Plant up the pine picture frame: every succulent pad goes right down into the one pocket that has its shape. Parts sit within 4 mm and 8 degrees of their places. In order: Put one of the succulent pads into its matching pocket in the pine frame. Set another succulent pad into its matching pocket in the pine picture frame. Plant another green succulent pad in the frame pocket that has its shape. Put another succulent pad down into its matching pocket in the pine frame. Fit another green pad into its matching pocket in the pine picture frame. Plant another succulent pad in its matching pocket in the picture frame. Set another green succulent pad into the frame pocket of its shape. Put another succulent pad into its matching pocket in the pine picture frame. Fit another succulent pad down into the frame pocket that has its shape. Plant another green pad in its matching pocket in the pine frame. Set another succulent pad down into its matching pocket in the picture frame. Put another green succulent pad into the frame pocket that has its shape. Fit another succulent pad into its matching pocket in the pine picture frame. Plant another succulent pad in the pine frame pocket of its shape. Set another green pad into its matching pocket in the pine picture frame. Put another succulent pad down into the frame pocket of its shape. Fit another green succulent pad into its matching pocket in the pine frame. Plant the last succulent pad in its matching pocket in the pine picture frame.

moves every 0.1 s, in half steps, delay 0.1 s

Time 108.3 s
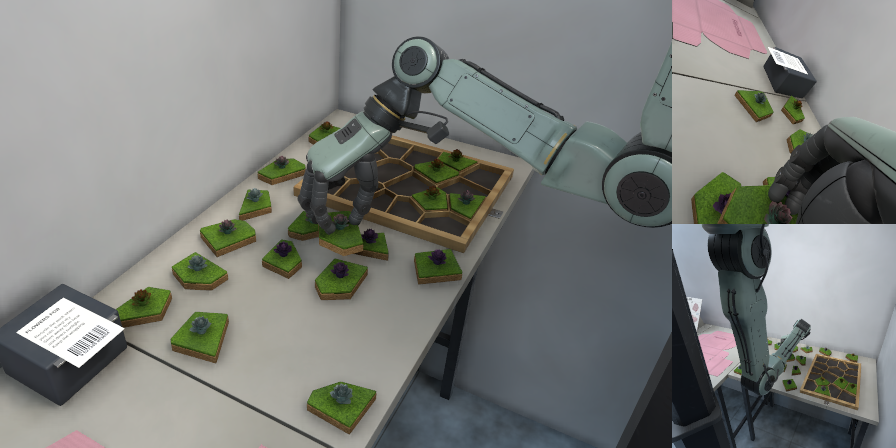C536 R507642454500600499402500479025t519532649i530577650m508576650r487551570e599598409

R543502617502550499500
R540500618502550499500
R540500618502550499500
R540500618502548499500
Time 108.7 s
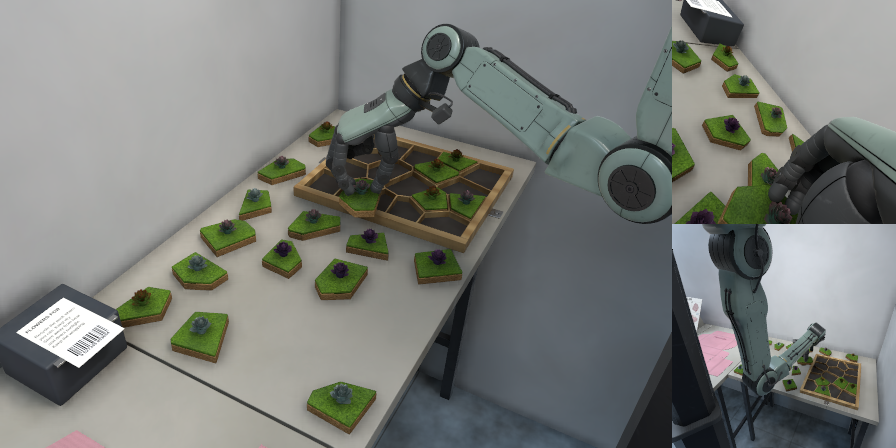C536 R516642479500600499402500517025t519532649i530577650m508576650r487551570e598598412

R540500618502548499500
R541500616502550499500
R539500609502548499500
R534500597502542499500
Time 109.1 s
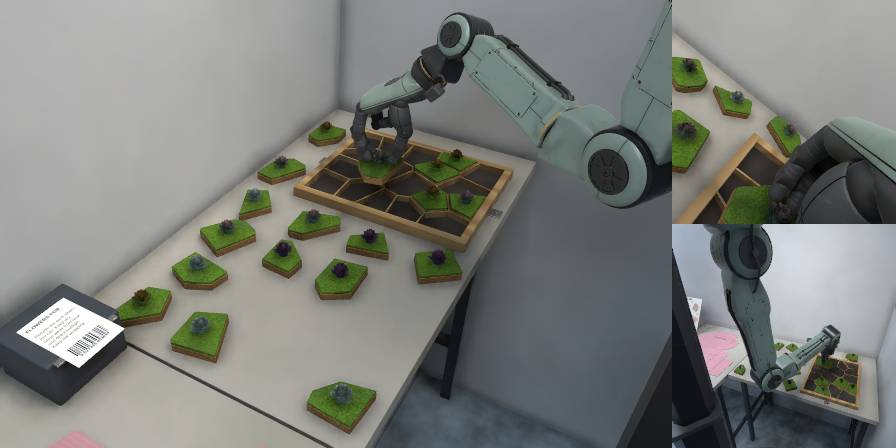C536 R526642507500600498416501555025t519532649i530577650m508576650r487551570e595597419

R526504576502532499500
R516510551504522499500
R509520528502512499500
R502528513
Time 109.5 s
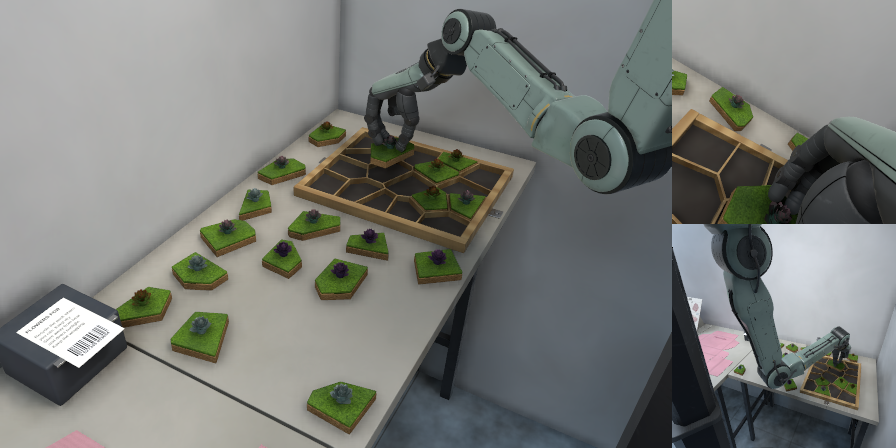C536 R530646517500600499425501566025t519532649i530577650m508576650r487551570e593596424

R501530504t499505499i500498499m500498499
R500524500
R500514500t499504499i500499499r500500501
Rt500504499r500499501
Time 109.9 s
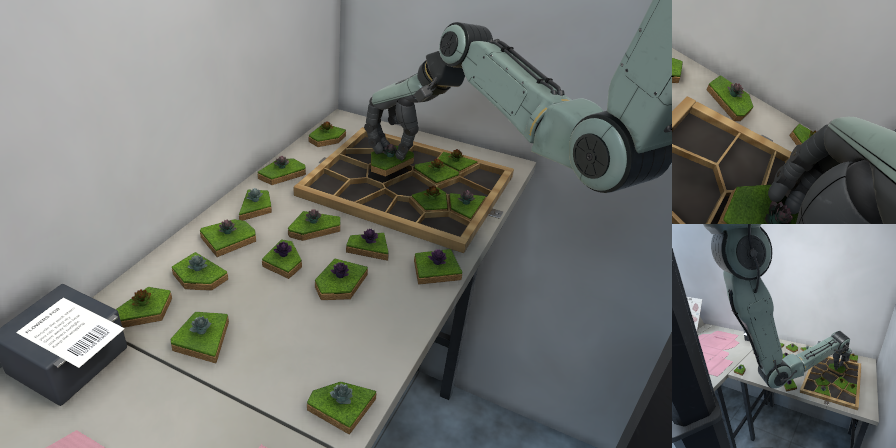C536 R530650517500600499425501566026t518532648i531577649m508577650r487551570e593596424

Rr500499502
hold
hold
R498500499502504501500
R496502501502508501500
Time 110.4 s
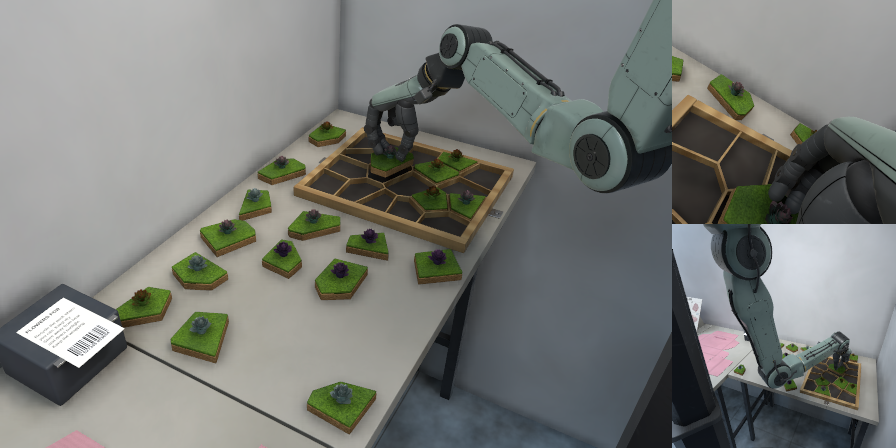C536 R530650517500600500425500567026t518532648i531577649m508577650r487550572e593596423

R496506501500508500500
R498510499
R498510499
R500510500
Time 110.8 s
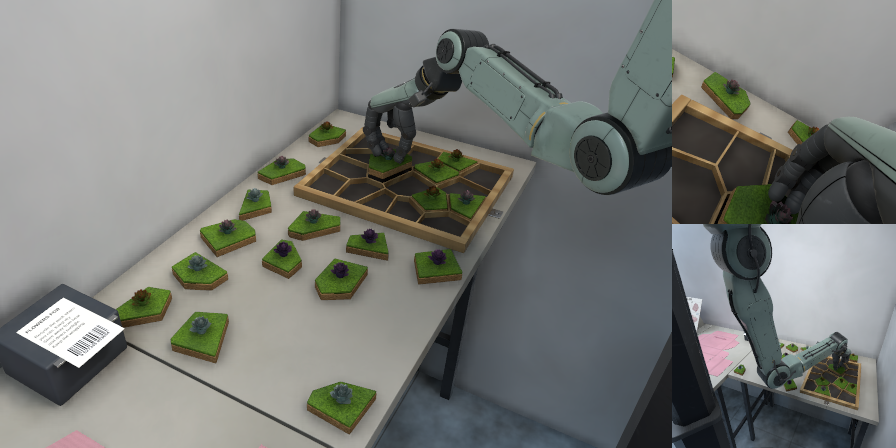C536 R529652517500600500428500570026t518532648i531577649m508577650r487550572e593596423

R500512500
R500512500
R500510500
R500510500
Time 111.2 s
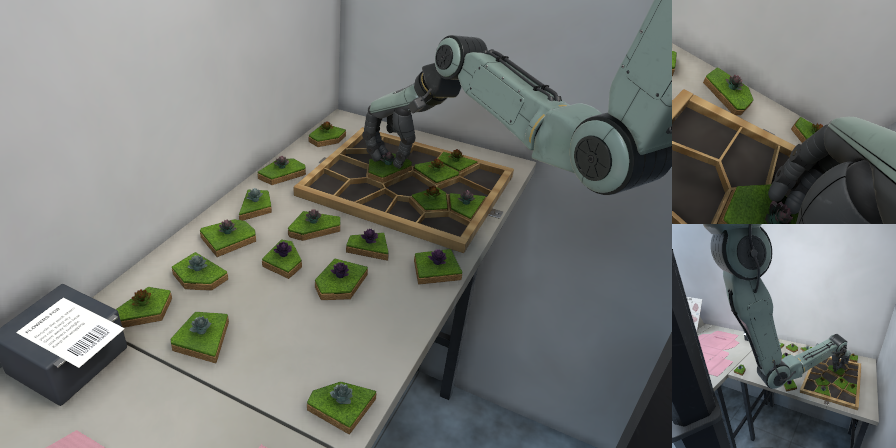C536 R529654517500600500428500570026t518532648i531577649m508577650r487550572e593596423

R501510498
R501506498
R500502500
hold
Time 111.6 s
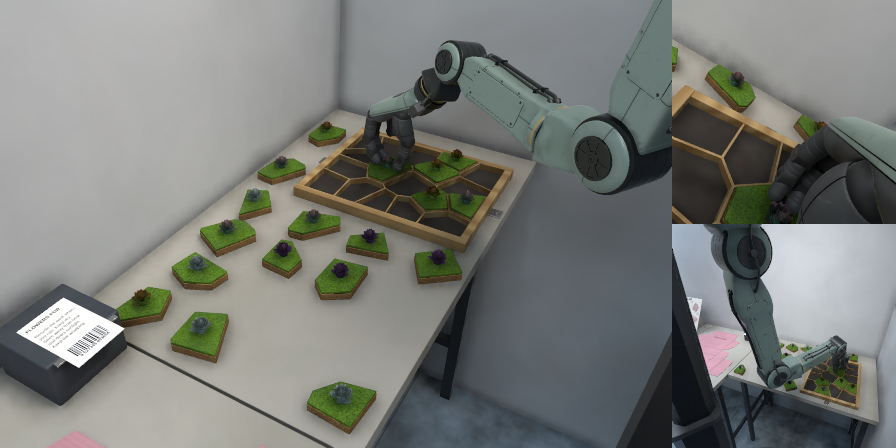C536 R529656517500600500428500570026t519532648i531577649m508577649r487550572e593596423

Rt501505499
Rt501504499
R500502500t500501500i500499500m500499500
Rt500499500i500501500m500501500
hold
Rt500499500i500501500m500501500
Rt500498500i500501500m500501500
Rt500496500i500503500m500503500
Rt500493500i500506500m500507500r500499502
Rt501494500i500506500r500499505
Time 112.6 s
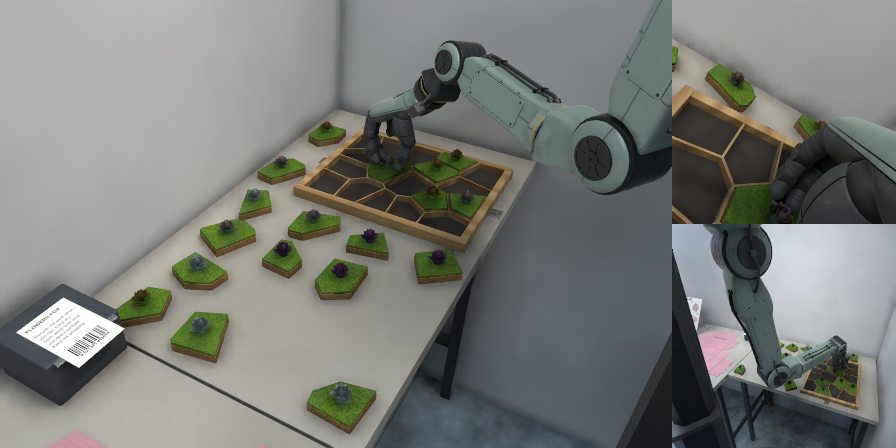C536 R529656517500600500428500570034t518527648i531580649m508581649r487549572e593596423

Rt501498500i500506500m500505500r500499506
Rt501501501i500504501m500504501
R500490500i500503501r500500503
R500480500
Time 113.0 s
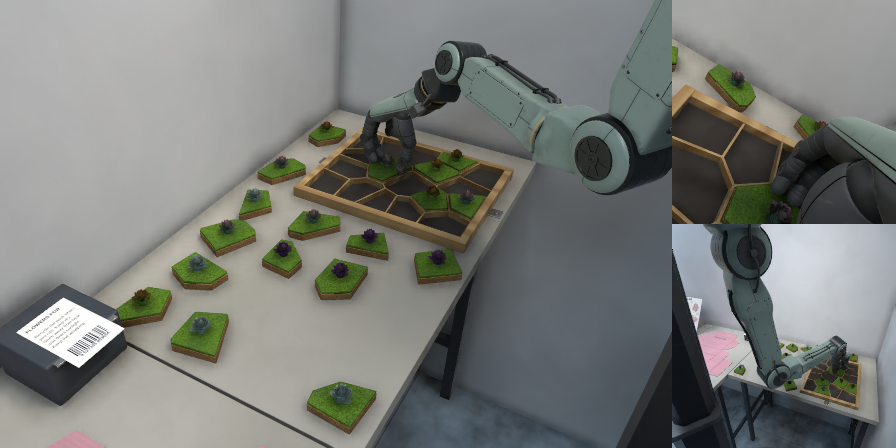C536 R529655517500600500428500570042t519526649i531587650m508587650r487548579e593596423

R500466500t500501500i500499500m500499500
R497456497500498500500
R488460490500494500500
R477472479498488499500
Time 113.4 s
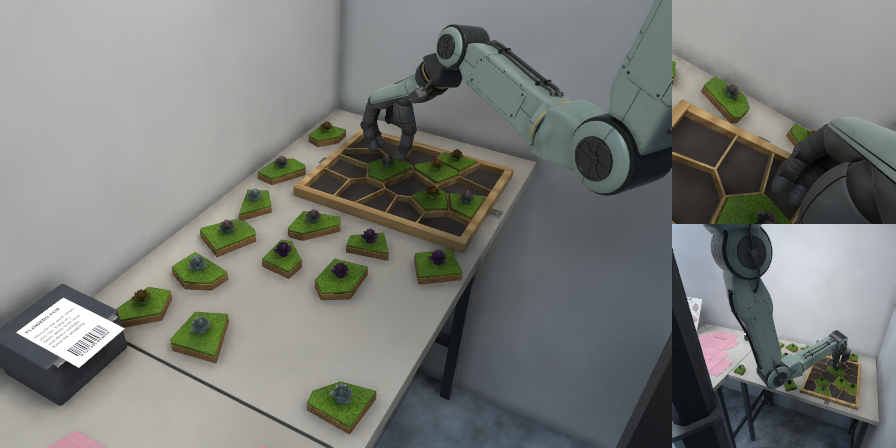C536 R527646515500600501426500567041t519526649i531586650m508586650r487549580e593596423

R457486460498476499500
R438496440500466500500
R421500423500458500500
R409500413500452500500
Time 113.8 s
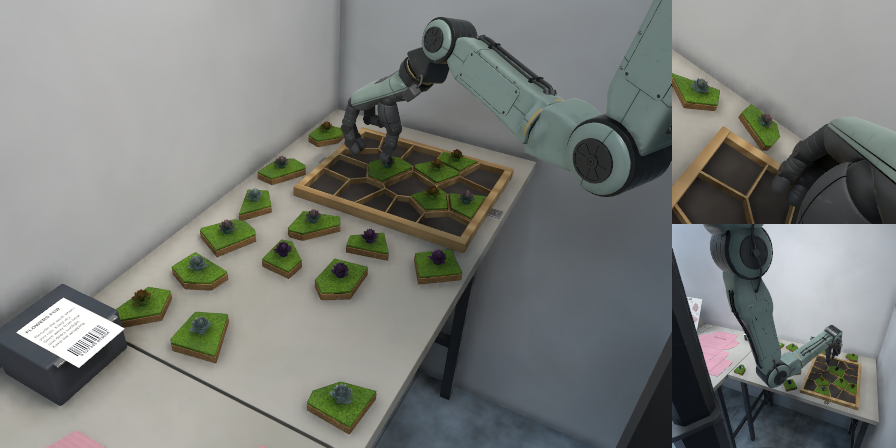C536 R512645501501600501410500544041t519526649i531586650m508586650r487549580e591596422

R404500409498448501500
R402500407498448501500
R402500407498448501500
R402500407498448501500
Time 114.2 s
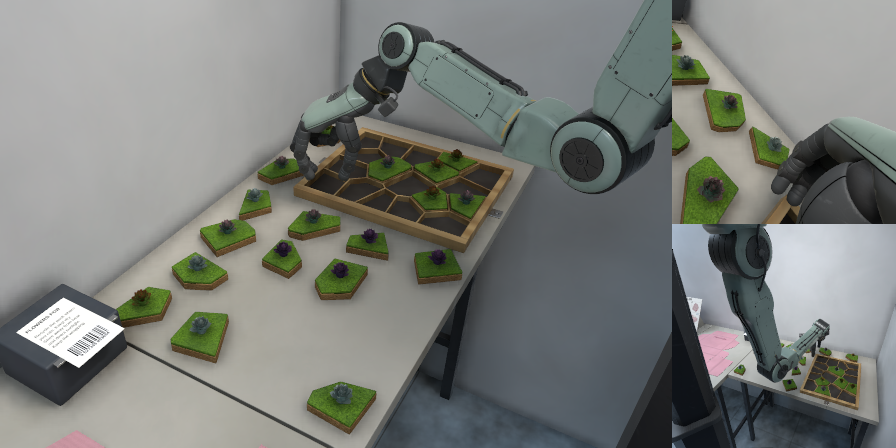C536 R494645483501600500401501511041t519526649i531586650m508586650r487549580e584595424

R402500407499448502500
R403500405499446502500
R402500407498448501500
R402500407498448501500
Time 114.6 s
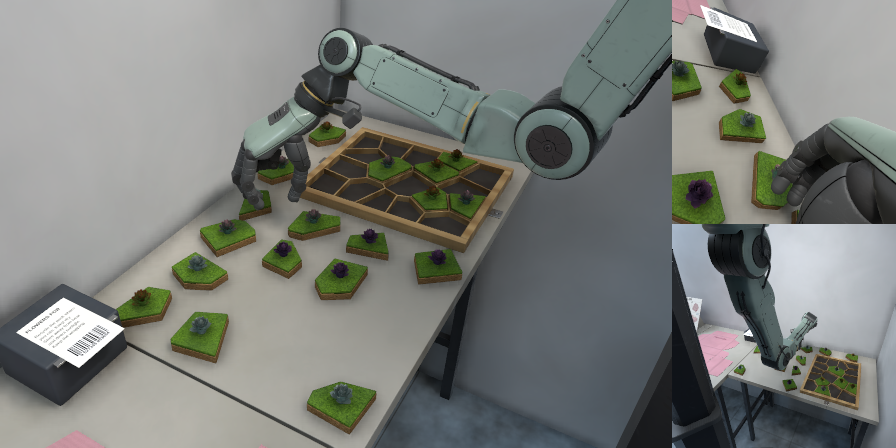C536 R472645462501600501404501471041t519526649i531586650m508586650r487549580e571591428

R406502410498450501500
R410506415498452501500
R427510431498460501500
R445512446499470502500
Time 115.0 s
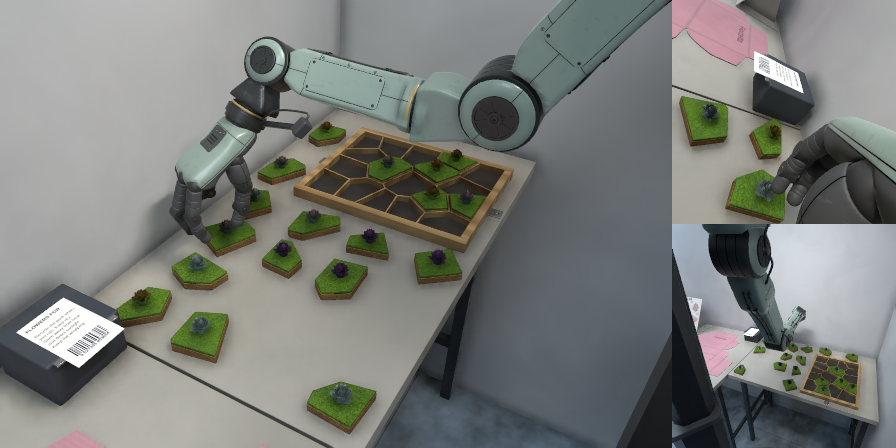C536 R453647444501600500421501439041t519526649i531586650m508586650r487549580e551582431

R466512467499482502500
R484508485499492502500
hold
hold
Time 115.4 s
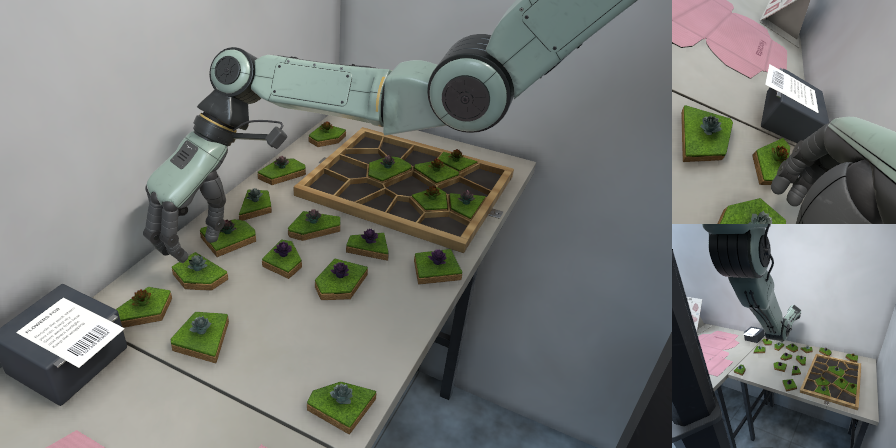C536 R448649439500600501426501432041t519526649i531586650m508586650r487549580e545578431

hold
hold
R500510500
R500522500
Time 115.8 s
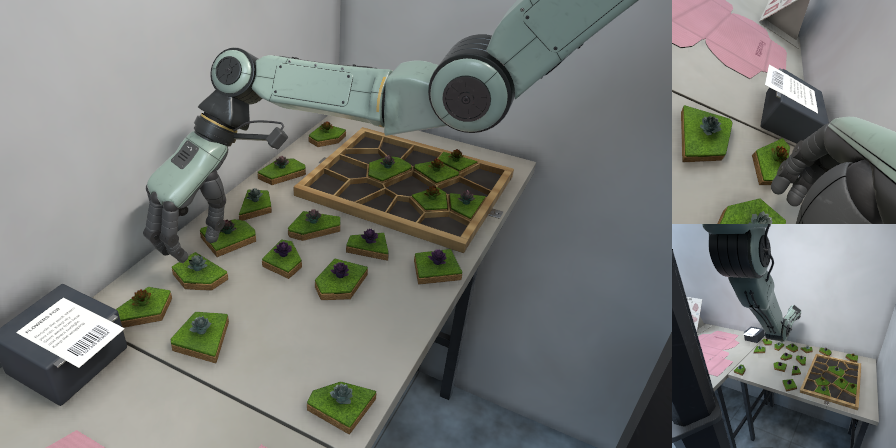C536 R448650439500600500426500433041t519526649i531586650m508586650r487549580e545578431

R500530500
R500534500
R500530500
R500522500
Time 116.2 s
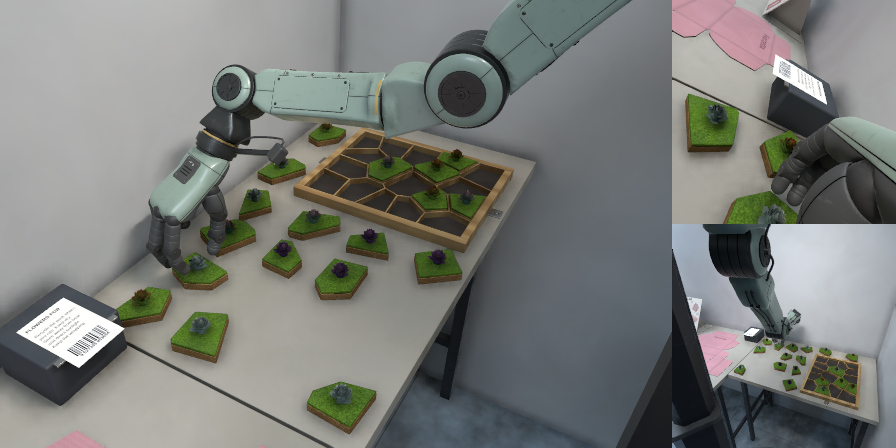C536 R448656439500600500426500433041t519526649i531586650m508586650r487549580e543576432

hold
R500502500
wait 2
Rt500503500i500498500m500498500
Rt500506500i500495500m500494500
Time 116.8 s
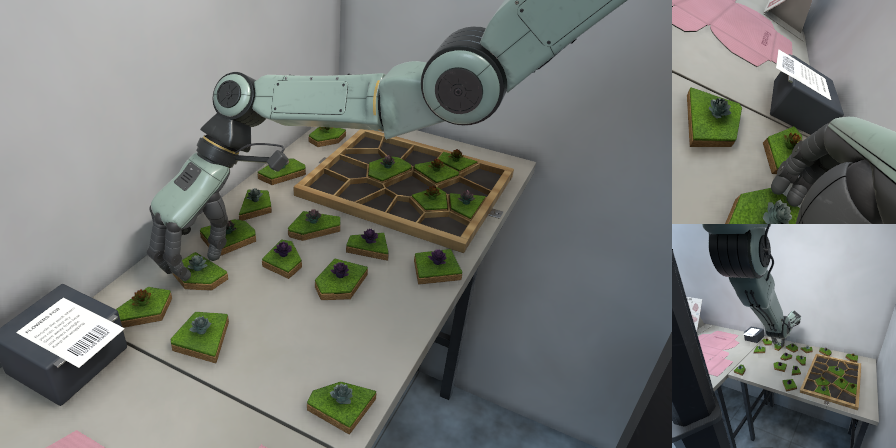C536 R448658439500600500426500433040t519526649i531586650m508586650r487549580e543576432

Ri500495500
Rt500505500i500495500m500494500
Rt500505500i500495500m500494500
Rt500505500i500495500m500494500
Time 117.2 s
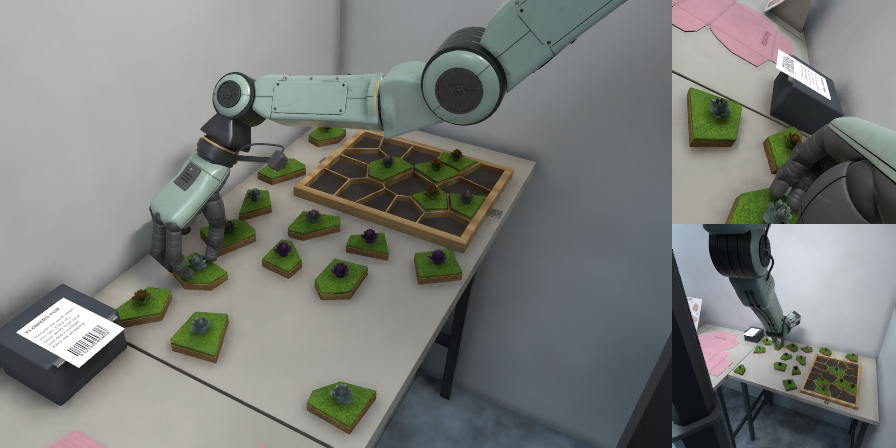C536 R448658439500600500426500433028t520533649i531580650m508579650r487549580e543576432

Rt500502499i500499499m500499499
Rt500507498i499498499m500498498r500500498
Rt500508497r500500496
R500492500i499497499m500496499
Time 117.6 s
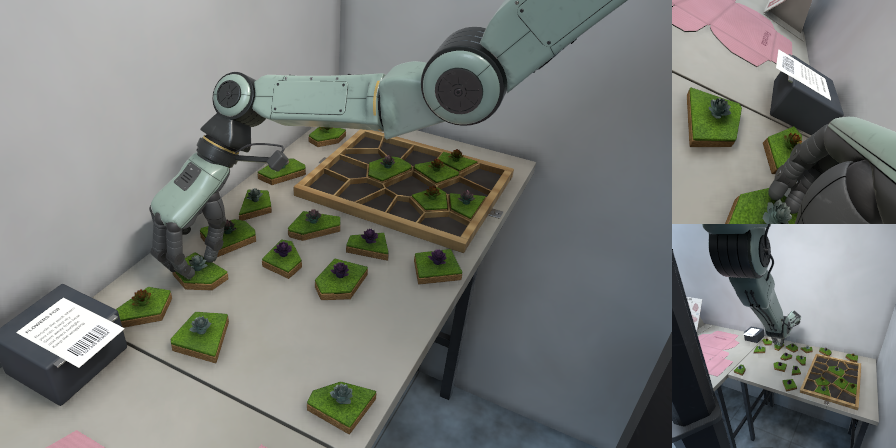C536 R448658439500600500426500433026t520534649i531579650m508578650r487549578e543576432

R500480500t501507499i500496499r500500496
R502466501r500500497
R504454501500502500500r500500497
R512450503500510500500r500501497
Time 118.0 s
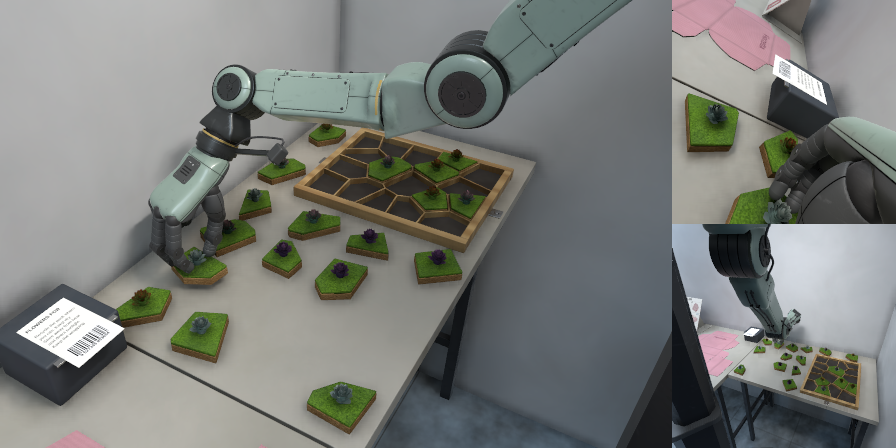C536 R448652439500600500426500433025t520534649i531578650m508578650r487549573e546578431

R525454507498520499500
R540468512498532499500
R549480517500540500500r500501498
R559486517500548500500
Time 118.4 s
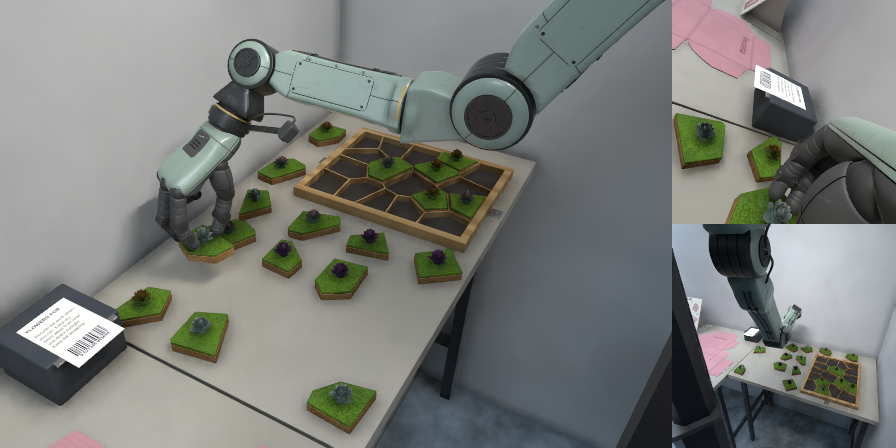C536 R455644442500600500415500448025t520534649i531578650m508578650r487550571e559587426

R571492521501558498500
R578500525501564498500
R582502526500568500500
R586502527500570500500
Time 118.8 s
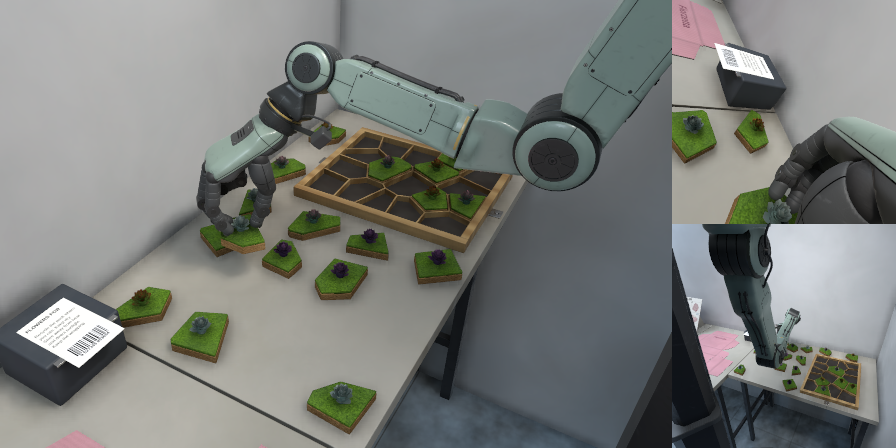C536 R470642447500600500400500491025t520534649i531578650m508578650r487551569e580595417

R586502527501570498500
R586502527501570498500
R584502527502570499500
R582502526502570499500
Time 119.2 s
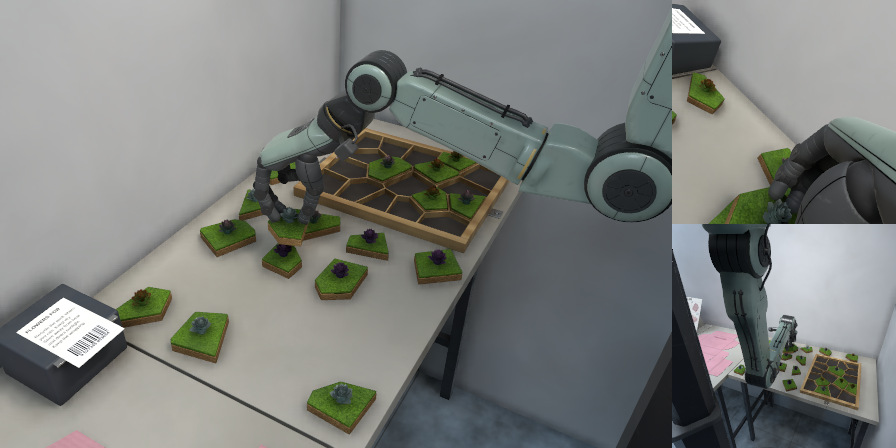C536 R490642453499600499410500543025t520534649i531578650m508578650r487551569e599598409

R582502526501568498500
R586502527501570498500
R589502530501574498500
R593502531501578496500
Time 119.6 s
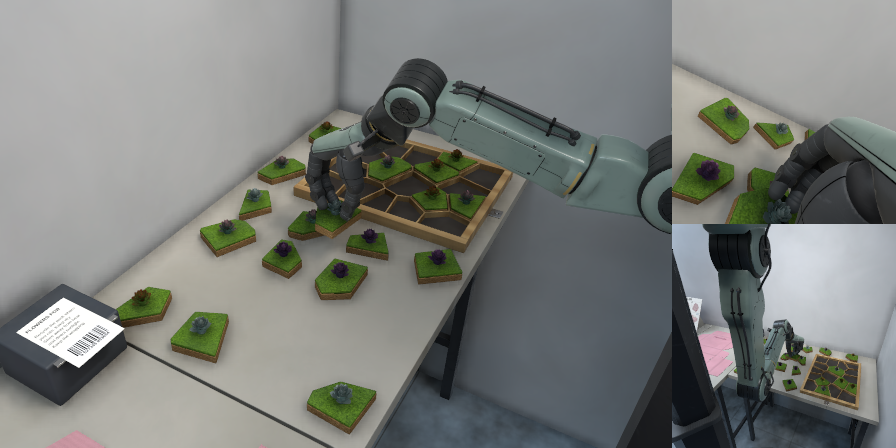C536 R508642458499600499445500583025t520534649i531578650m508578650r487551569e609597404

R599502533501582496500
R603502532501584496500
R603502532501586496500
R599502533501584496500
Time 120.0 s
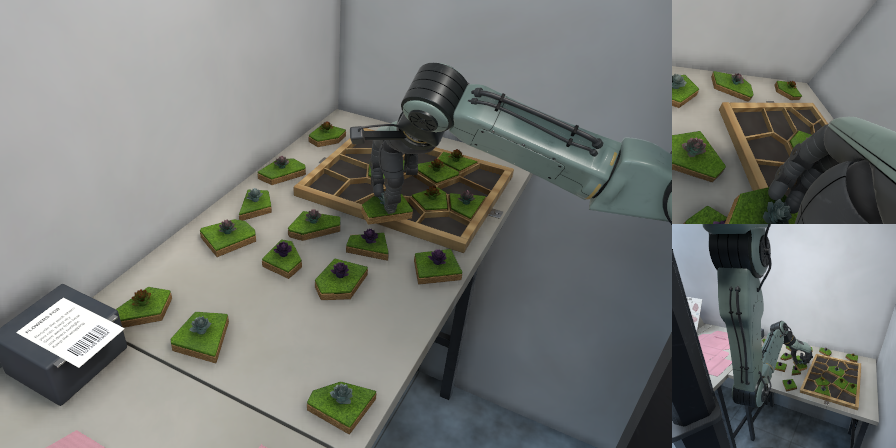C536 R530642465499600499504501600025t520534649i531578650m508578650r487551569e613597403

R591502531501576496500
R576504524499564496500
R553510518499546498500
R532518511501528498500
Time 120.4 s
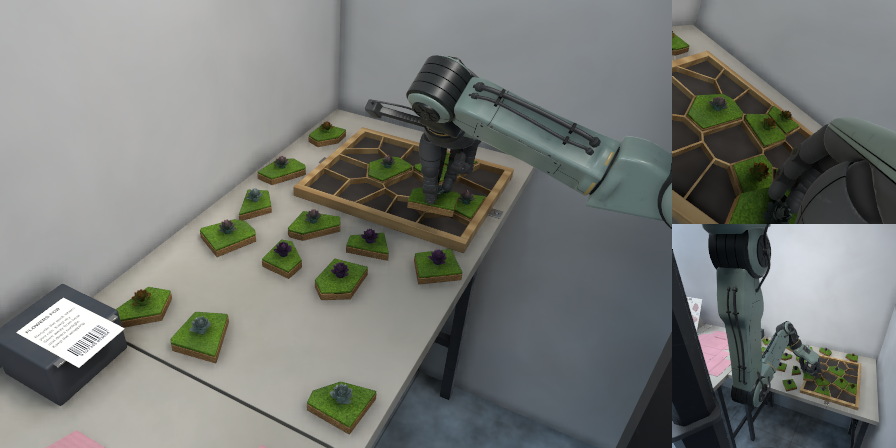C536 R549642471499600500555501584025t520534649i531578650m508578650r487551569e611597402

R515528505501512496500
R504532501
R500526500
R500518500
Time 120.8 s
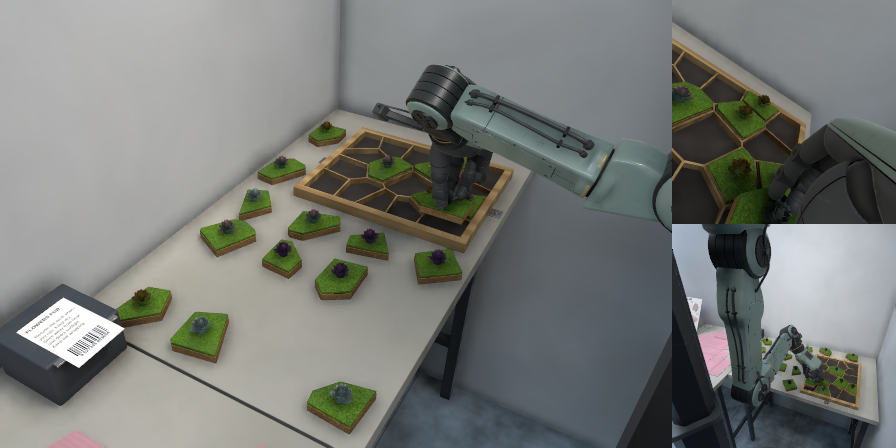C536 R552648472500600500562500579025t520534649i531578650m508578650r487551569e610597402

hold
R500502500
hold
hold
R500500500500502500500
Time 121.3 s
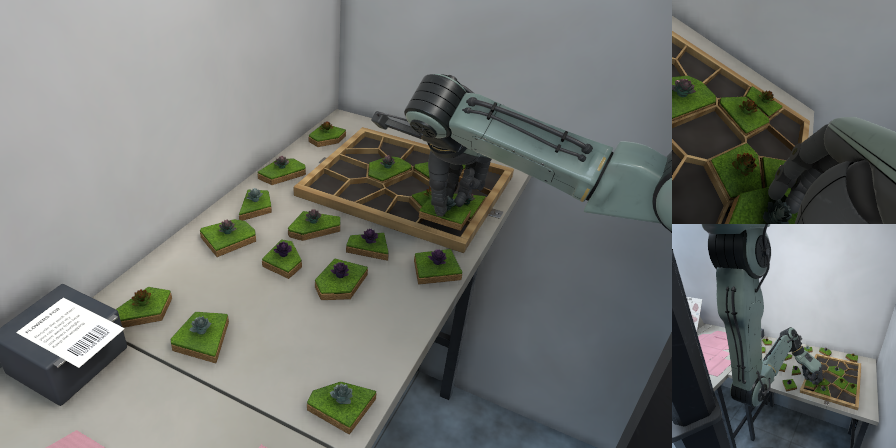C536 R552650473500600500561500579025t520534649i531578650m508578650r487551569e610597402

R501502498500504500500
R501506498500504500500
R501508498
R500510500
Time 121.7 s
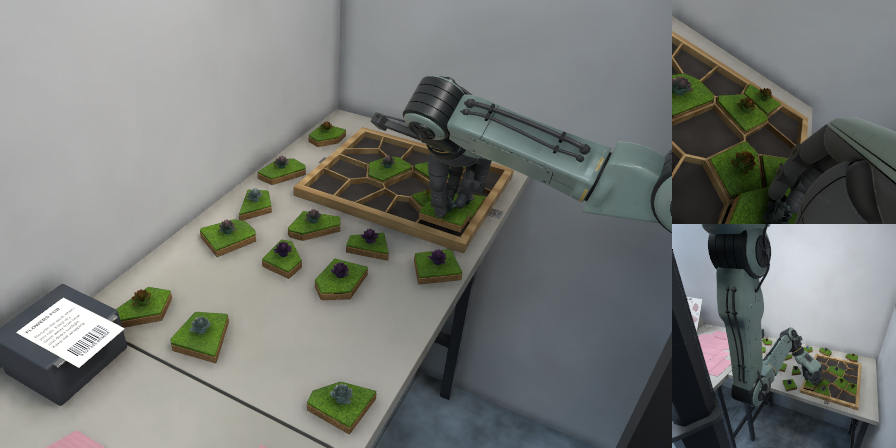C536 R552651472500600500563500577025t520534649i531578650m508578650r487551569e610597402

R500510500
R500510500
R500510500
R500510500
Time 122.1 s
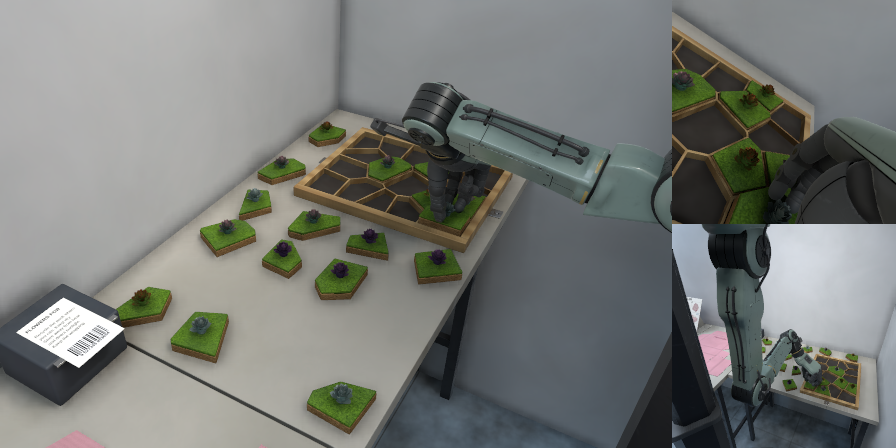C536 R552654472500600500563500577025t520534649i531578650m508578650r487551569e610597402

R500510500
R500512500
R500510500
hold
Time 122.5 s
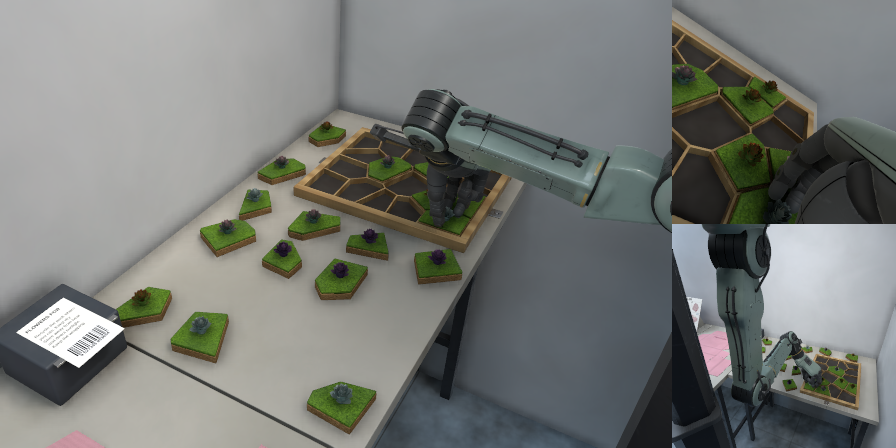C536 R552656472500600500563500577025t520534649i531578650m508577650r487551569e610597402

R501502498
hold
R500502500
Rt501505499i499498500m500498499
Rt500501500i500499500m500499500
Rt500499500i500501500m500501500
hold
Rt500499500i500501500m500501500
Rt500499500i500502500m500502500
Rt500496500i500504500m500504500
Rt500494500i500509500m500509500r500499503
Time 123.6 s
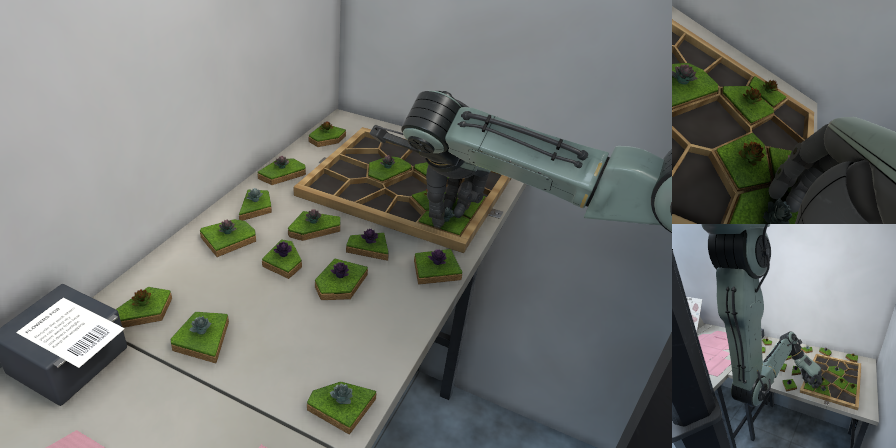C536 R552656472500600500563499577030t520531649i531581650m508580650r487551569e610597402

Ri500509500m500509500r500499506
Ri500508500m501507500r500499507
Ri499505500r500499506
Rr500499504
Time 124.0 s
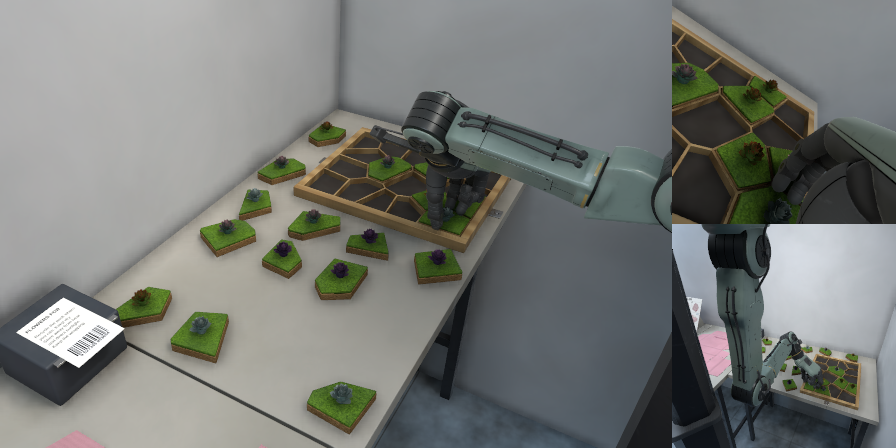C536 R552656472500600500563499577044t519526649i531590649m508589649r487549577e610597402

R500498500m500500501
R500490500i500497501r500500501
R500478500i501495500m500498500r500500501
R500464500m500497500
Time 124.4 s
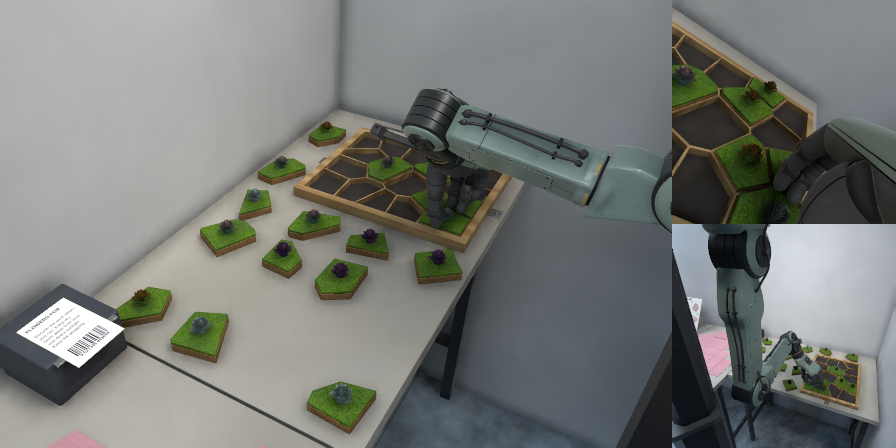C536 R552654472500600500563500577043t519526649i531588650m508588650r487548579e610597402

R496456499500498500500i500497500
R485462494500492500500
R469474487500484500500
R445488475498470499500
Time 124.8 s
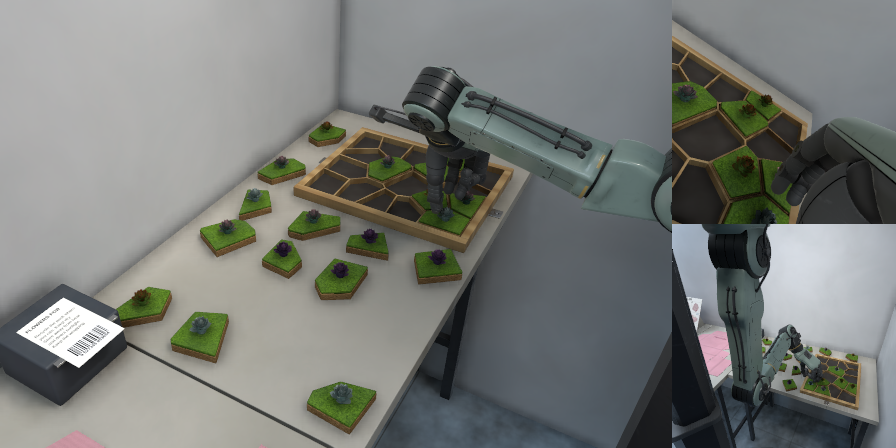C536 R548646471500600501558499581041t519526649i531586650m508586650r487548580e610597403

R420498466498458499500
R402500457500448500500
R391500451499440502500
R386500450499438502500
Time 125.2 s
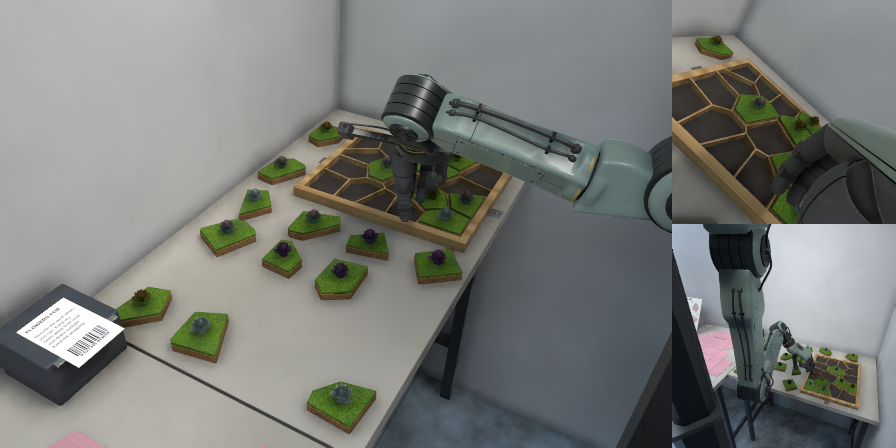C536 R528645462501600501524499597041t519526649i531586650m508586650r487548580e606598406

R386500450498438501500
R386500450498438501500
R384500449499438502500
R384500449499438504500
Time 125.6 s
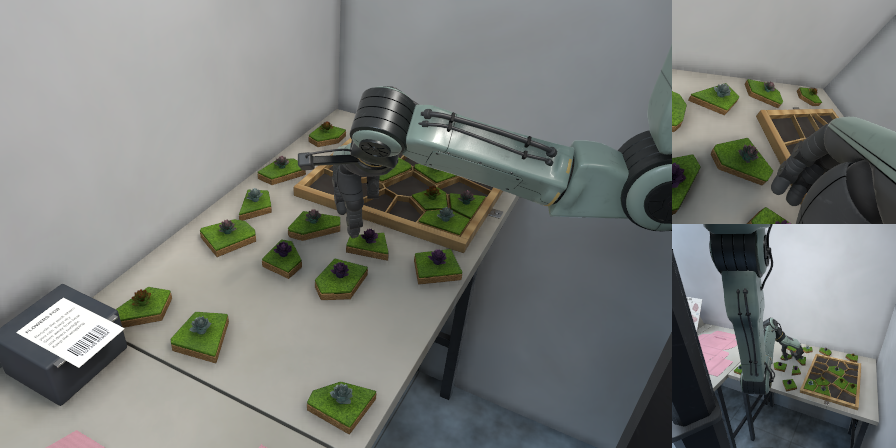C536 R503645450502600501477500597041t519526649i531586650m508586650r487548580e598598408

R386500450497438503500
R386500450498436501500
R384500449499436502500
R384500449499438504500
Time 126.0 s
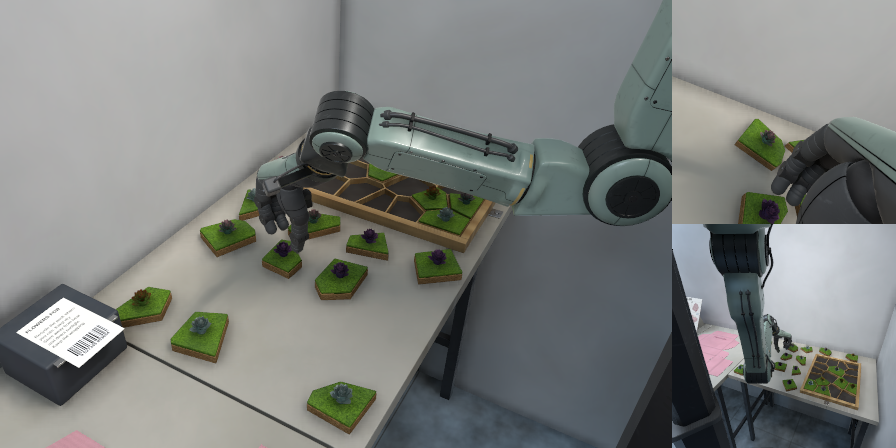C536 R474645438502600501430501571041t519526649i531586650m508586650r487548580e585596409

R386500450497438503500
R385498452497438503500
R385498452499438504500
R389502453499440502500
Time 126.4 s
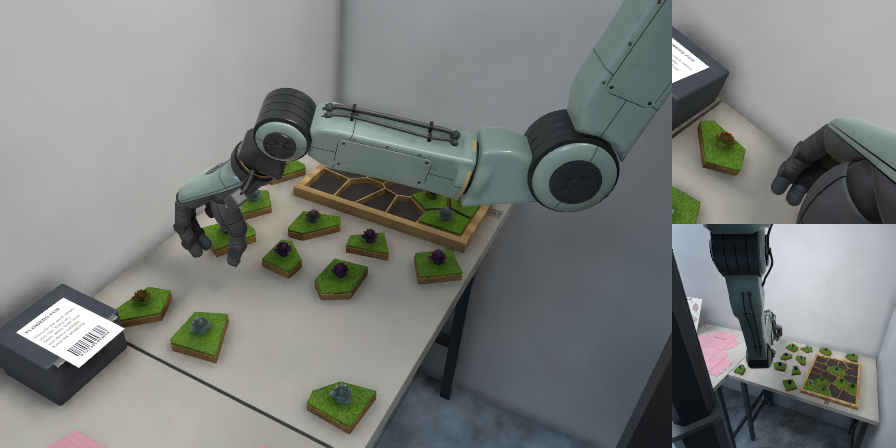C536 R449646426501600501405501532041t519526649i531586650m508586650r487548580e567592411

R398506458498444501500
R416510467497456503500
R438512476499468504500
R467510486499482504500
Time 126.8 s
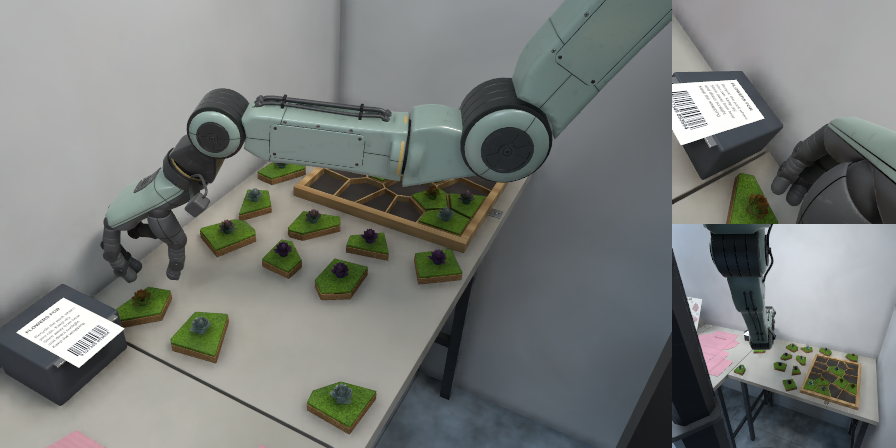C536 R432648419501600501400501501041t519526649i531586650m508586650r487548580e548583414

R485508495497492503500
hold
hold
R500500500500500500500
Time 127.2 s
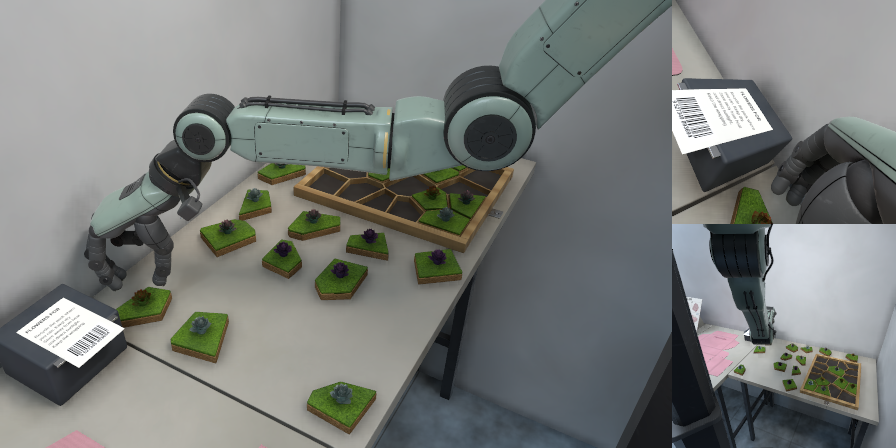C536 R431649419500600500400500500041t519526649i531586650m508586650r487548580e546582414

hold
R501502498
R502510499
R502520501
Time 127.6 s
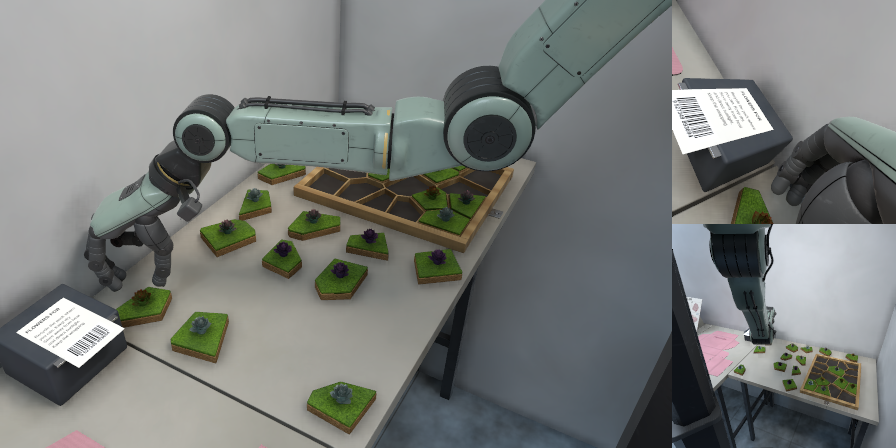C536 R431650419500600500400500499041t519526649i531586650m508586650r487548580e546581414

R500530500
R498534499
R498530499
R500520500
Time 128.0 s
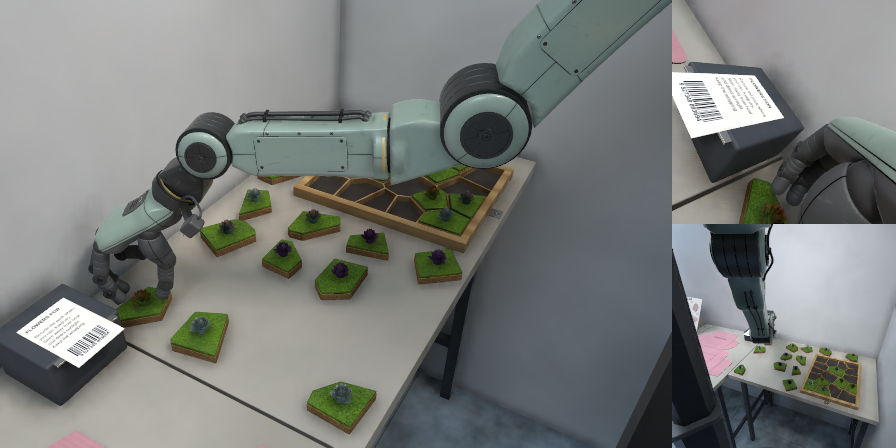C536 R431657419500600500400500499041t519526649i531586650m508586650r487548580e545580414

hold
hold
hold
hold
Rt500503500i500498500m500497500
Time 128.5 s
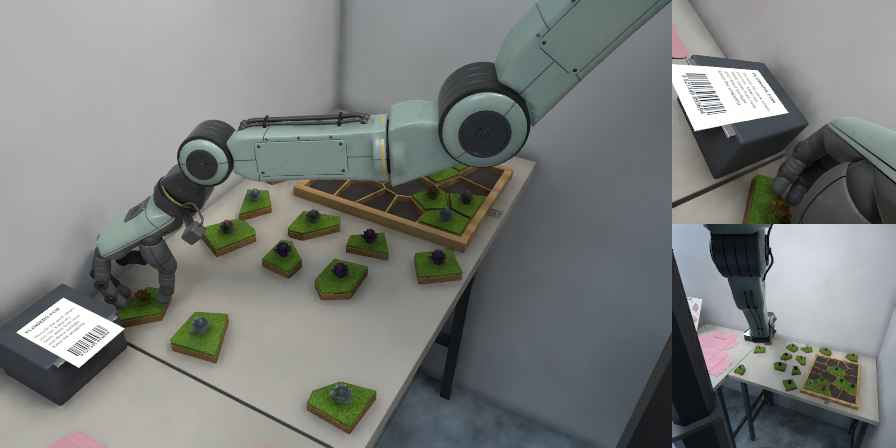C536 R431658419500600500400500499039t520527649i531585650m508585650r487548580e545580414

Rt500506500i500495500m500494500
Rt500506500i500495500m500494500
Rt500506500i500495500m500494500
Rt500506500i500495500m500494500
Rt500501500i500494500m500499500
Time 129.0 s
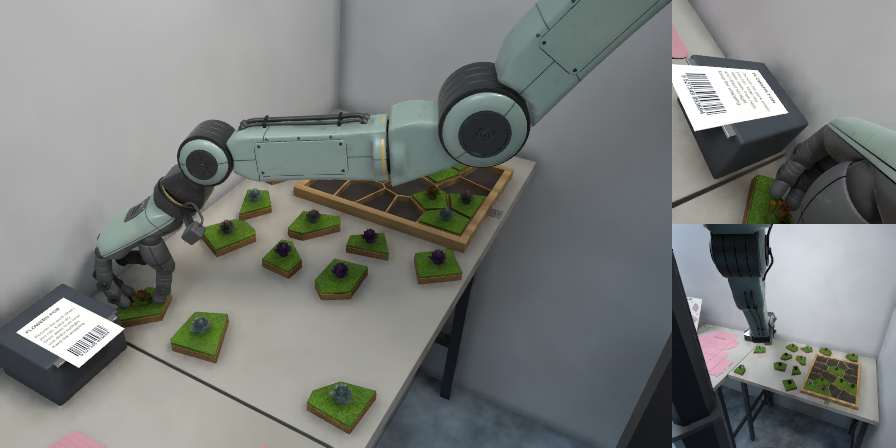C536 R431658419500600500400500499027t520533649i531579650m508579651r487548580e545580414

Rt500504499i500499500m500498499
Rt500508498i500498499m499496498r500500497
Rr500500496
R500492500t500506498i499498499m500497499
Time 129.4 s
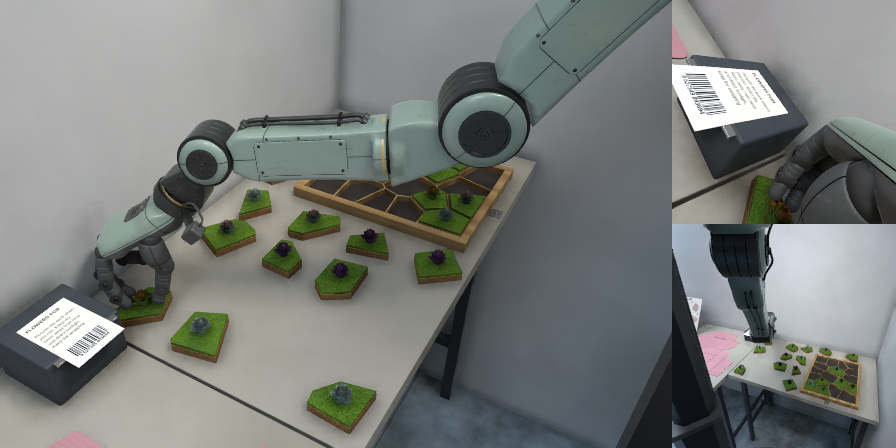C536 R431658419500600500400500499025t520533649i531578650m508578650r487548578e545580414

R500480500r500500497
R500464500r500501497
R503454503r500501497
R511450514500502500500
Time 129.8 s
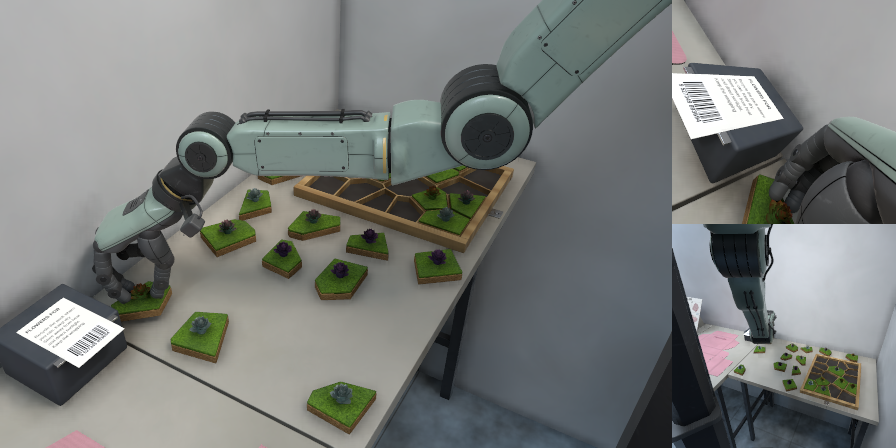C536 R431652419500600500400500499026t520533649i530578650m508578650r487549574e546582414

R521454527500506500500t500506499r500501498
R538464549500512500500t500507499m500496499
R554476572500516500500r500501498
R568490589501520498500i500497499
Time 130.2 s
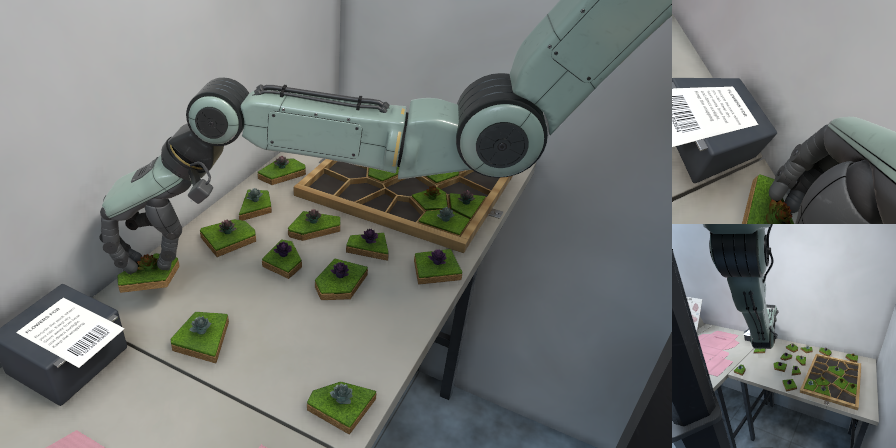C536 R440643429499600500400499508025t520534649i530578650m508578650r487550571e555586416

R576498597501522498500m500496498
R578502602501522498500r500500499
R578502602501522498500
R578500602500524500500
